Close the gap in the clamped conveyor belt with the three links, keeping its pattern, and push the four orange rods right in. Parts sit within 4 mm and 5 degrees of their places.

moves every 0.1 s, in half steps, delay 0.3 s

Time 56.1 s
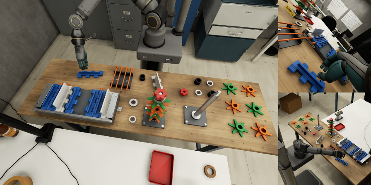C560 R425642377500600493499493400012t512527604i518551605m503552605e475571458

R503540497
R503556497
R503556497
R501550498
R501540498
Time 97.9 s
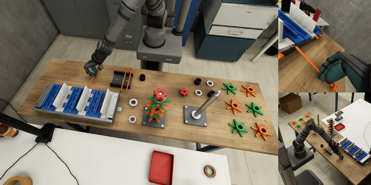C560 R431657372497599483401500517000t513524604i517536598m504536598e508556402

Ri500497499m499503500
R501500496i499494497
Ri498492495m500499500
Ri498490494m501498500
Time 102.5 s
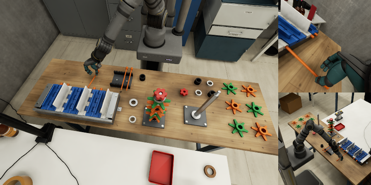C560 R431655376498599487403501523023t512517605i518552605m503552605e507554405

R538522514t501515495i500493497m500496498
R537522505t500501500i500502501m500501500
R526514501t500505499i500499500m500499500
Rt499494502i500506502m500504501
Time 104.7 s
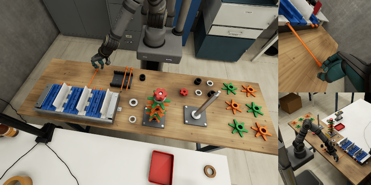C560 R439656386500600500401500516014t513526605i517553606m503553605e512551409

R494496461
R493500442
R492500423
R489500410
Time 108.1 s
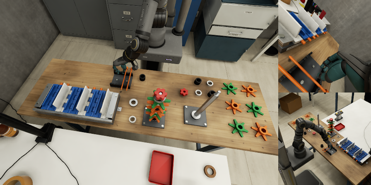C560 R475647370500600499401500516014t513526605i518553606m503553605e522545420

hold
Rt499490500i500486496m501485492
Ri499483493
hold
Ri499492495
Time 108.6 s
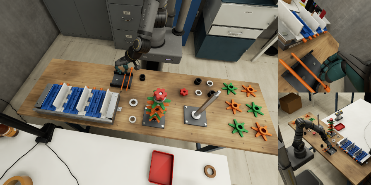C560 R476647370500600500401500516014t513526605i518553606m503552605e522545421

hold
hold
hold
hold
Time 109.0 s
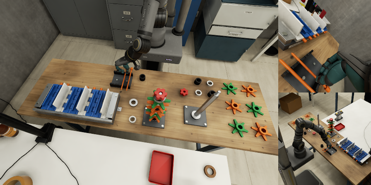C560 R476647370500600500401500516008t512516605i517536598m504538598e522545421

hold
R498518499
R497536500
R499544502
R500538500
R501522498
hold
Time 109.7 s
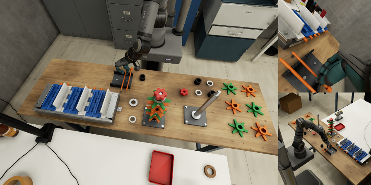C560 R476650370500600500401500516007t512516605i517535598m504538598e522546418

hold
Ri501501499
hold
Rt501510500
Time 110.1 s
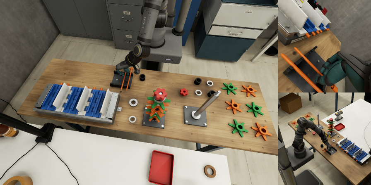C560 R476655370500600500401500516007t512516605i517535598m504538598e522547414

hold
Ri499499501
R500500500t501508499i499498501
Rt502511498i499496501
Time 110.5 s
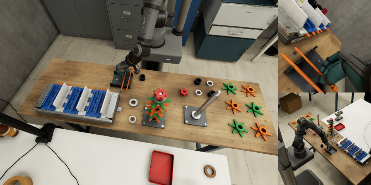C560 R476655370500600500401500516004t512520605i518536597m504538598e522547414

Rt502514497
Rt503516496i500494498
Rt503517496i500493495m500499500
Rt503517495m500498499
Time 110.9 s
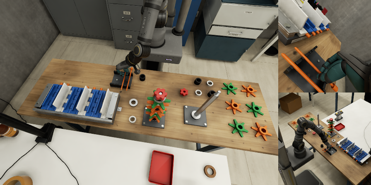C560 R476655370500600500401500516001t513523605i517536599m504538598e522547414

hold
hold
R493480499
R483462502
R451460506499500502500t500502499i500496496
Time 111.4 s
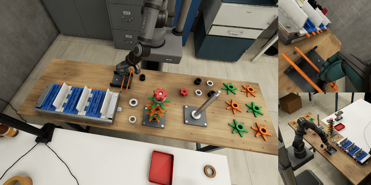C560 R476655370500600500401500516000t513525605i517537600m504538598e522547414

R417476512496500502500t500503498i500495495
R389490514493500502500i499494494
R378496518492500501500t501507498i500493494m500498499
R374498517492500501500t502510497i500494495
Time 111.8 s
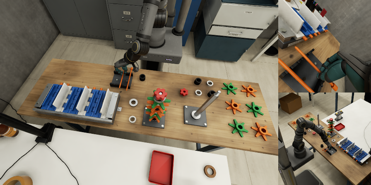C560 R473650371500600500401500516001t513524605i517537599m504538598e521546418

R372500519492500501500t502513498i499495498
R372500519492500504500
R375500518492500504500
R386510512493500502500
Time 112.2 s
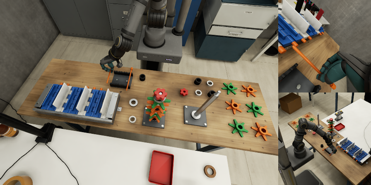C560 R453649374500600495401501516000t513522605i517534595m504536597e517547416

R401520503493500502500i499501501m500502500
R434534492i499501502m499502501
R464540483m499502501
R489532485i500497499
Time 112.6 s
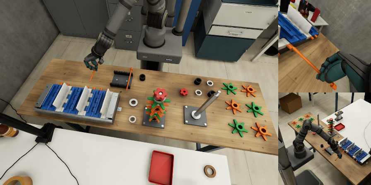C560 R431649377499600491401500516000t513523605i517534597m504537597e508551411

Ri501493496m500498500
Ri500490492m501496498
R501500498
hold
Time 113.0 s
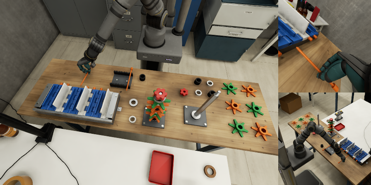C560 R422656376498599489401500516001t513525605i516539600m503540599e501557405

hold
Ri500499500m500500499
R498500496501502498500i499499501
R496504492505508497500i499498501
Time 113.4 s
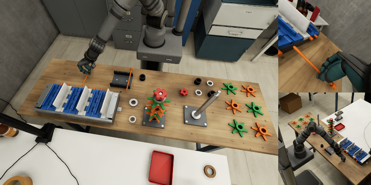C560 R422656375498599489401500516000t513524605i517535597m504538598e501557404

R495506488508512496500i499495500m500499500
R496506486511514496500i500492497m500497500
R497504485507512498500i501489494
R497504485
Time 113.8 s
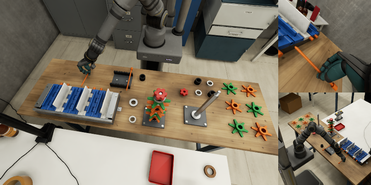C560 R421656375498599489402500517001t514525605i516538599m504538597e501558404

R497502485497502500500
R497504485494500501500
R497502485
R499500486
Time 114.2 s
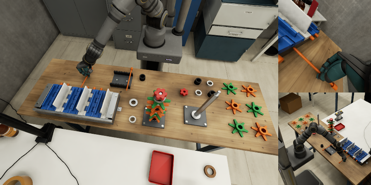C560 R421657372500600494403501525001t513523605i517536600m504537598e499560401

R499498489497498500500
hold
hold
hold
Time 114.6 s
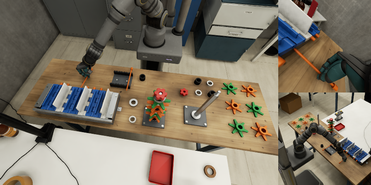C560 R420658372500600492403501525000t511523605i517536600m504537598e499561401

R501496496
R502494504e498492512
R502492510
R501494514
R503496518
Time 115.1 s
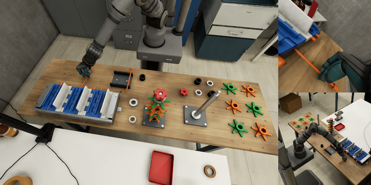C560 R420658371500600492403502525000t511523605i517536600m504537598e499561401

R503496518
hold
hold
R500498500
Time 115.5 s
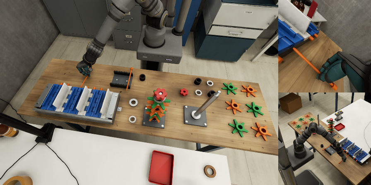C560 R421657374499600491403502524000t512523605i517535599m504537598e499559403

hold
hold
R496502492
R496504483
R494504479497500500500
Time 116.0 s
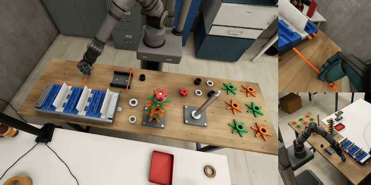C560 R421657375499600491403502524000t512523605i517535599m504537598e499558404

R497502482494500501500
R497502485493500502500
R499502486493498502500
hold
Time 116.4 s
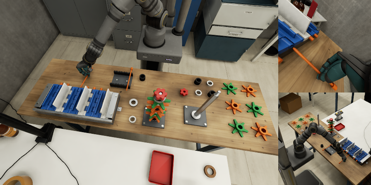C560 R420657373499600490403502524000t512523605i517535599m504537598e499559403

R499500494
hold
hold
Rt499486499i501501498m500501499
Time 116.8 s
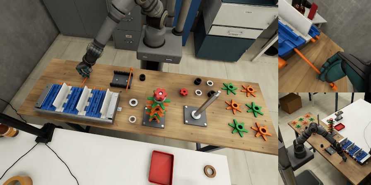C560 R420658371499599487403502524000t512523605i517535599m504537598e499560402

Rt497476498i502504499m500502498
Rt497472498i502506500
Rt498481498i500501499m500501500
Rt499493499i499497499m500499501
Rt500501500
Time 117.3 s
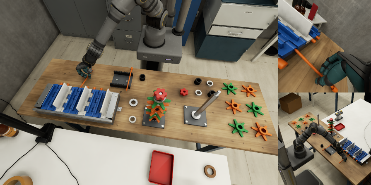C560 R420658370498599487403502523017t510508605i518537598m504538596e499560402

Rt500504501
hold
Rt500503500
hold
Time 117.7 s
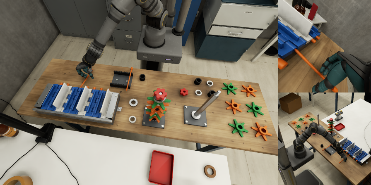C560 R420658370499599487403502523027t509497604i517536597m504538597e499560402

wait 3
R497492503501500498500t504504500i501517508m499515508
R497484510504498498500t504510500
R502480533508496499500t503514500
R511484556513492500500t501516501m500505502
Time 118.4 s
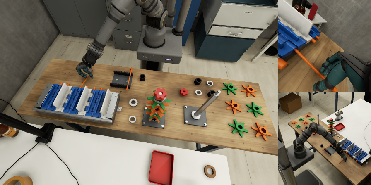C560 R420658370499599487403502523023t509501604i517536597m504538598e499560402

R517492579516490500500t500517500
R522500586517490498500t501508499i499498499m500499499
R529510568513492497500t502518495i499490497m500495498
R536518541508496499500t500503500i500501500m500501500
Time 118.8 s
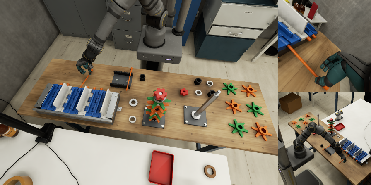C560 R421655377499600492402501520024t512516605i518552605m503552605e500557405

R538522516t501512497i500495498m500497499
R536520504t502519493i500490496m500495498
R523514501t500498501i500502501m500501501
R511506499t499491504i500508503m500504502
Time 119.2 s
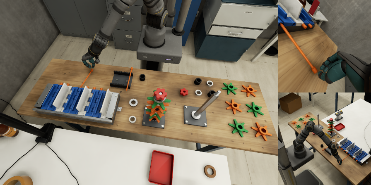C560 R427657388500600499401500516008t513529603i517548604m503551604e503554408

Rt499489504
hold
Rt500498500m500501500
hold
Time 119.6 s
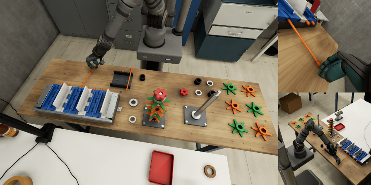C560 R431659389500600500401500516008t513530604i518550605m503551605e506554406

R498502496500498500500
R495504493
R495504491
R498500490
R498498490
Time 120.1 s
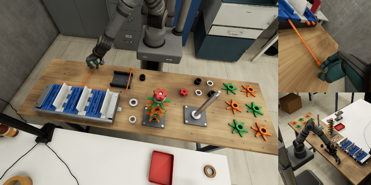C560 R430659388500600500401500516013t513526604i518552605m503552605e506554406

R499496492
R498490493i501501500
R497482495500498500500
R495474496
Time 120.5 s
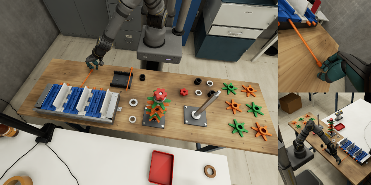C560 R430659388500600500401500516013t513526604i517552605m503552605e506555405

R494468495i501501500
R495468493
R494470492
R496482486i502500500
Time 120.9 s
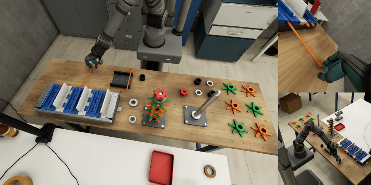C560 R430656388500600500401500516014t513526604i517553605m503552605e506554407

R495490478
R495498459
R493498440
R491498420
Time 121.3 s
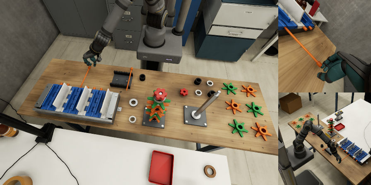C560 R429652388500600500401500516014t513526604i517553605m503552605e506551411

R489498407
R490498400e479526469
R489498397
R489498397
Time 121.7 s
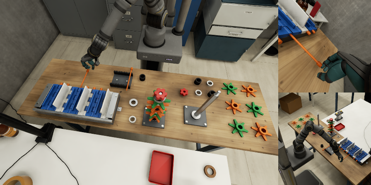C560 R427652380500600501401500517014t513526604i517553605m503552605e505553408

R489500397i503500501
R490500406
R491498420
R493498437
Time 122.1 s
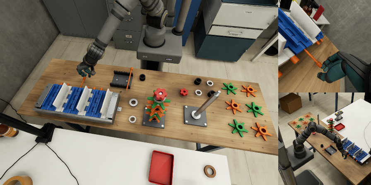C560 R425652365501600501401500517013t513526604i517552605m503552605e501558402

R497498451i503503501
R498500465
hold
Ri502504500
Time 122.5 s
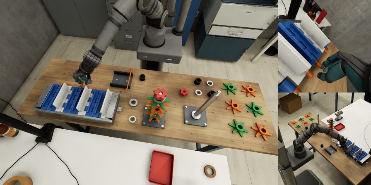C560 R423652354500600501401500517013t513526604i518551605m503552605e499564397

hold
hold
R503496503i503505501
R506488524
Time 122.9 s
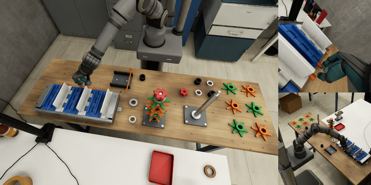C560 R423652353500600501401500517013t513526604i518551605m503552605e498565396

R514468546
R525450557
R556456549i498498500
R588478535
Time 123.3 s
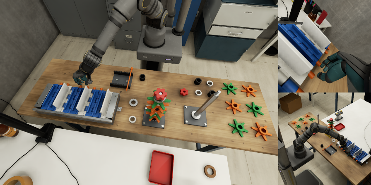C560 R424651355500600500401500515015t513526604i520555606m503552605e499563397

R611496523i498497500
R617504519
R617506516
R617508516501502498500
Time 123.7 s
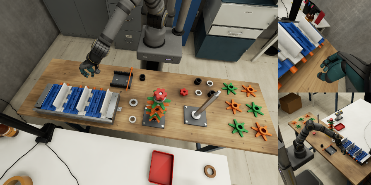C560 R435645363500600499401500515014t513526604i519554606m503552605e507554405

R617508516
R617508516
R617506516
R611506514
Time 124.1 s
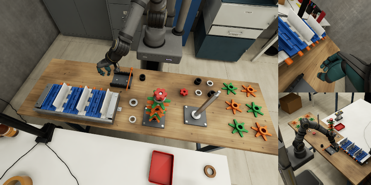C560 R456646365500600499401500515014t513526604i518552606m503552605e516548412

R591506513
R566504508
R537502505
hold
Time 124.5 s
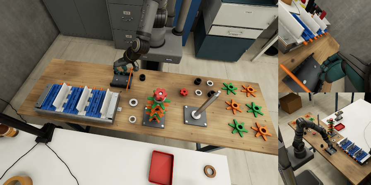C560 R477647368500600500401500515014t513526604i518552606m503552605e521546419

hold
R498500499500500500500
hold
hold
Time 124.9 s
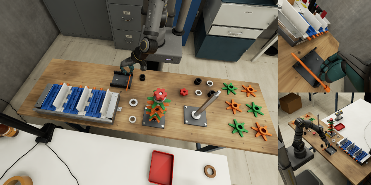C560 R483647369500600500401500516014t513526604i518552606m503552605e523545421

Rt499492500i500494500m500494500
Rt499489500i499483493m501485492
Rt499491500i499485494
Ri499491495
Ri500496496
hold
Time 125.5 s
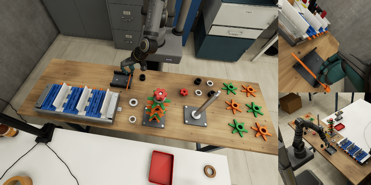C560 R483647369500600500401500516011t512519604i518541603m504543602e523545421

hold
hold
hold
R497518500
R497536500
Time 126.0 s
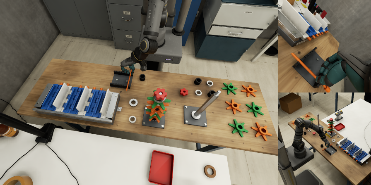C560 R483647369500600500401500516008t512516604i517535597m504538597e523545421

R499544502
R503538500
R503524500
hold
Ri499500501
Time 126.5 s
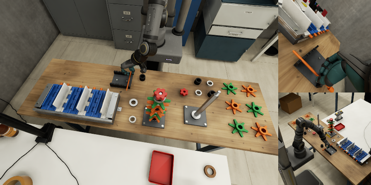C560 R483652369500600500401500516008t512516604i517535597m504538597e523546417

hold
hold
Rt501510500i500499501
Ri500499500
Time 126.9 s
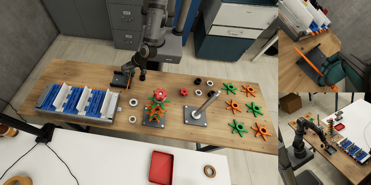C560 R483655369500600500401500516008t512516604i517535597m504538597e523547415

Rt501509500i501498499
Rt501508500i500497498
Rt502511499i500496496
Rt502515497i499496495
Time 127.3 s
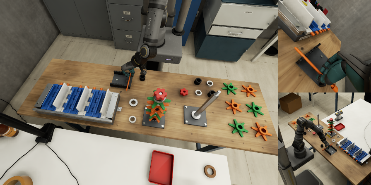C560 R483655369500600500401500516003t512521605i516536599m504538597e523547415

Rt503517496i500495495
Rt503517495i499494495
Ri498493496
hold
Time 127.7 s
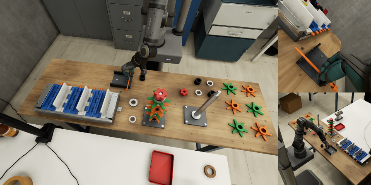C560 R484655369500600500401500516000t513524606i517536597m504538598e523547415

hold
R494480501
R486462501
R456460505
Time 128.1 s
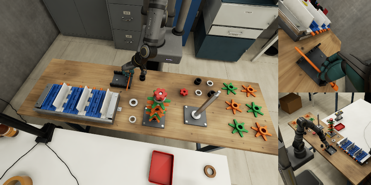C560 R484655369500600500401500516000t513525605i518536597m504538598e523547415

R424474510497500500500
R398490514494500501500
R385496516
R382498516494500501500
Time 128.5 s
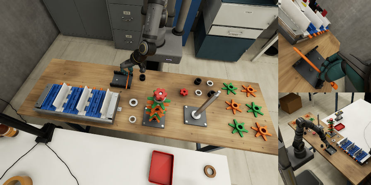C560 R481650369500600500401500516000t513525605i518536597m504539598e523546419

R381500518493500502500
R382500516493500502500
R381500518493500502500e460516477
R381498515e454520477
